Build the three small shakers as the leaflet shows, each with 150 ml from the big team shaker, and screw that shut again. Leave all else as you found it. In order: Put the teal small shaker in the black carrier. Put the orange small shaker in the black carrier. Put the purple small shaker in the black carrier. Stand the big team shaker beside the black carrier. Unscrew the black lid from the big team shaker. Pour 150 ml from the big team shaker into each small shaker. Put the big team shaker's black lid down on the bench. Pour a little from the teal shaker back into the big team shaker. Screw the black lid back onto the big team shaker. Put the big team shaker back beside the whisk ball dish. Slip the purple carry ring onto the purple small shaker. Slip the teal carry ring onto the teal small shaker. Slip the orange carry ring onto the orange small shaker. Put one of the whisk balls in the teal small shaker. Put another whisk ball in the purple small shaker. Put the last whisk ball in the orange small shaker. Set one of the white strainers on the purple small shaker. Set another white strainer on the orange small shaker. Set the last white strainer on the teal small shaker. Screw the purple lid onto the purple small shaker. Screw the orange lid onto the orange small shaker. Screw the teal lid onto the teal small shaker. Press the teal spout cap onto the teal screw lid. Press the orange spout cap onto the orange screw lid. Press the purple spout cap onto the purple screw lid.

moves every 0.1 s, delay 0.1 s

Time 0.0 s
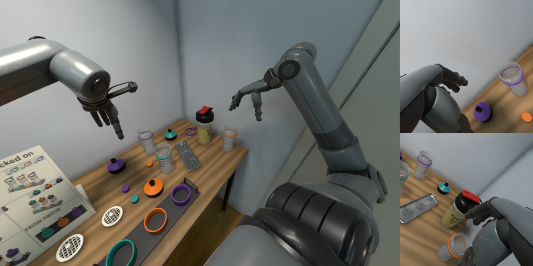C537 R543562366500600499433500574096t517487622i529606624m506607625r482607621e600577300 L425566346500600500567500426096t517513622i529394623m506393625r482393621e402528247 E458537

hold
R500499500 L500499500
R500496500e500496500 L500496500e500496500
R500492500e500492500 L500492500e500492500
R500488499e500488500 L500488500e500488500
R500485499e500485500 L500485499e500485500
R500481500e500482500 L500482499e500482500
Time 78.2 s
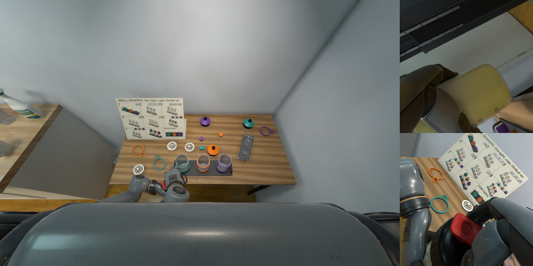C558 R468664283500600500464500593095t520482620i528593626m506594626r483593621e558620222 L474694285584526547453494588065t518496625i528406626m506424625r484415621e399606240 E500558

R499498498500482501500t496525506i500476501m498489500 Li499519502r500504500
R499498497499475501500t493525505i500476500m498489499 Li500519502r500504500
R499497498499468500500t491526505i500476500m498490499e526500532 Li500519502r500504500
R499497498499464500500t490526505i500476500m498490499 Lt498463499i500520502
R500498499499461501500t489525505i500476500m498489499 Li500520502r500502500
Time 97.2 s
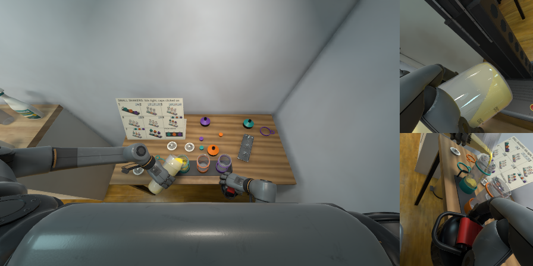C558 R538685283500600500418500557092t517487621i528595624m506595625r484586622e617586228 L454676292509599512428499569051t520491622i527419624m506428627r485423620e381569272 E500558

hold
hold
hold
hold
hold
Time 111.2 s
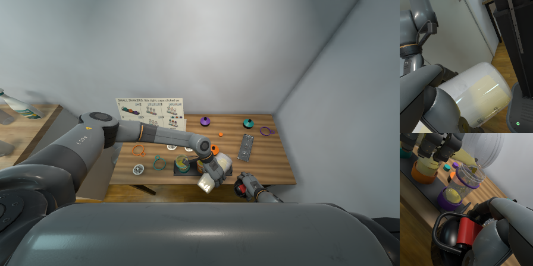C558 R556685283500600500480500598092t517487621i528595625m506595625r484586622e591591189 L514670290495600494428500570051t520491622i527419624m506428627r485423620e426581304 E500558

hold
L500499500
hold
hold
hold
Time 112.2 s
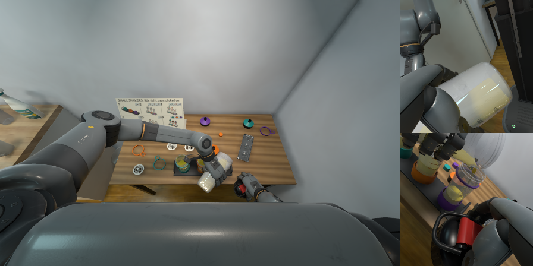C558 R556685283500600500480500598092t517487621i528595625m506595625r484586622e591591189 L514669291492599491428500570051t520491622i527419624m506428627r485423620e427580305 E500558

hold
hold
hold
hold
hold
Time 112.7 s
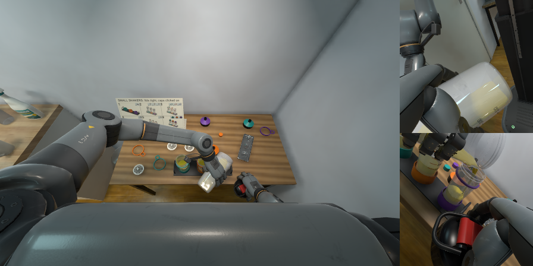C558 R556685283500600500480500598092t517487621i528595625m506595625r484586622e591591189 L514669291491599491428500570051t520491622i527419624m506428627r485423620e428580305 E500558

hold
L499500500501500499500
L499503499504500497500
L499507499506500494500
L499510499508500493500
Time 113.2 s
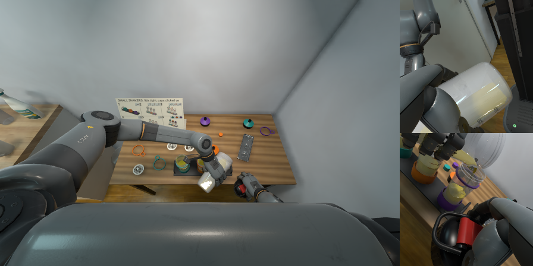C558 R556685283500600500480500598092t517487621i528595625m506595625r484586622e591591189 L514669291493600493428500570051t520491622i527419624m506428627r485423620e426581304 E500558

L500510499509500492500
L500508500508500493500
L500505500506500495500
hold
L500501500
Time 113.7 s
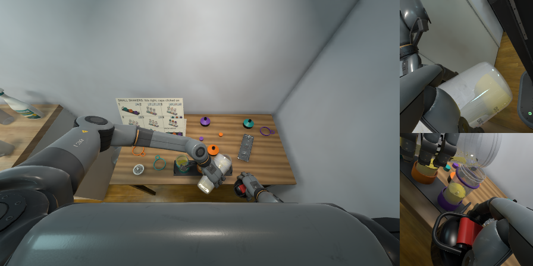C558 R556685283500600500480500598092t517487621i528595625m506595625r484586622e591591189 L514674291506600507428499569051t520491622i527419624m506428627r485423620e422583301 E500558

L500500500
hold
L500499500501500500500
hold
L499500500500500500500
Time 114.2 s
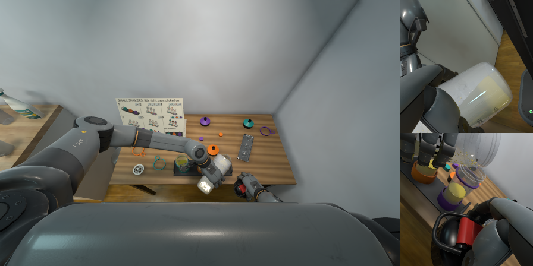C558 R556685283500600500480500598092t517487621i528595625m506595625r484586622e591591189 L514674291506599508428499569051t520491622i527419624m506428627r485423620e421583301 E500558

L499500499
hold
hold
hold
hold
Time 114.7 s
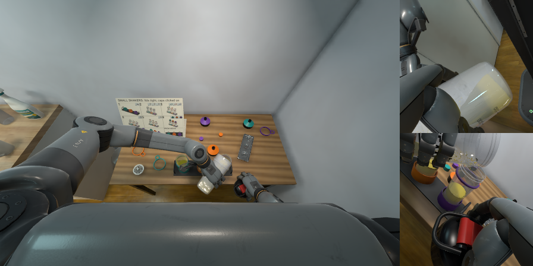C558 R556685283500600500480500598092t517487621i528595625m506595625r484586622e591591189 L514674291506599508428499569051t520491622i527419624m506428627r485423620e421583301 E500558

hold
hold
hold
L494497499504501497500
L488496497508503493500
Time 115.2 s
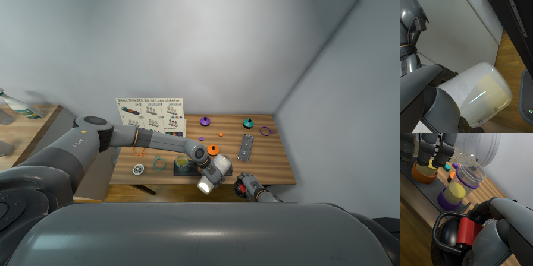C558 R556685283500600500480500598092t517487621i528595625m506595625r484586622e591591189 L514674291506599508428499569051t520491622i527419624m506428627r485423620e421583301 E500558

L482501496510505490500
L478506496512505489500
L477508495513505488500
R498499500500499500500 L478509495512506487500
R492495500500496500500 L479509496512506487500
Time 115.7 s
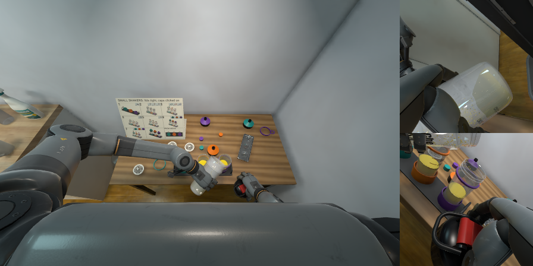C558 R556685283500600500480500598092t517487621i528595625m506595625r484586622e591591189 L505675290525593526434497575051t520491622i527419624m506428627r485423620e406583292 E500558

R483490500500492500500 L478510496512505488500
R472485500499487500500 L478510496512505487500
R464480500500484500500 L478511496512506487500
R461478500500482500500 L478512496512506487500
R460478500500482500500e522502531 L478512496512506486500
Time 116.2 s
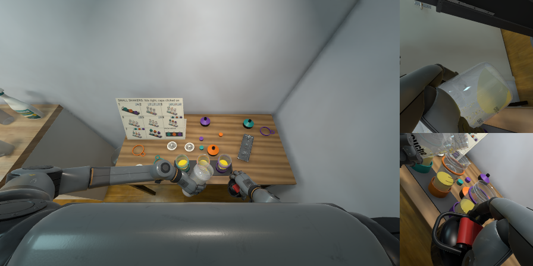C558 R545679283500600500463500593092t517487621i528595625m506595625r484586622e598590195 L494680288550577540441496581051t520491622i527419624m506428627r485423620e391592265 E500558

R460478501500482500500e519505533 L478513496511506486500
R461479501499482501500 L479513497511505485500
R461479500499482501500 L480513498511505485500
R460478500500482501500 L479514498510505486500
R460478501500482500500 L479514498510505486500
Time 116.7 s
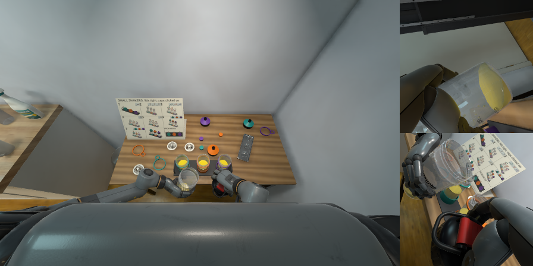C558 R523667283500600500433500575092t517487621i528595625m506595625r484586622e606594212 L483687287573550547449495586051t520491622i527419624m506428627r485423620e392599242 E500558

R460478501499482500500 L480514498509505486500
R459478500499482501500 L484514498507504488500
R459478500499482501500 L489512500505503491500
R459482499499482501500 L495507500503502496500
R458487497500482501500
